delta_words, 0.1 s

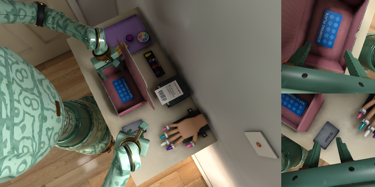R -22 733 -5, 9 94 32, 95 1 -30, 37. L -127 781 267, 19 93 -30, -84 0 -54, 78. Base. Camera 897, 0 98 21, 100 0 0

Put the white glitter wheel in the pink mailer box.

R up 1 tipaway 0 L left 23 down 2 away 48 ccw 9 close 3 B500500500
